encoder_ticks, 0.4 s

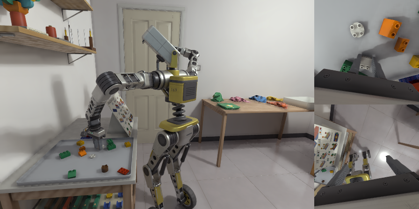R joints 148 46 -112 104 -47 103 -125, 345 -205 466, 0 0 -100, 0 -100 0, 110. L joints 78 115 -123 112 -97 47 103, 157 496 23, 2 -8 -100, 96 28 0, 30. Torso joints 421. Base. Camera -688 777 503, 72 -64 -25, -66 -75 1
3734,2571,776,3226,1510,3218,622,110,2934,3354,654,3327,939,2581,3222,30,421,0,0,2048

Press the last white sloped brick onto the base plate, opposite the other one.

3733,2570,776,3225,1510,3218,622,110,2937,3332,738,3315,980,2662,3175,0,421,0,0,2048
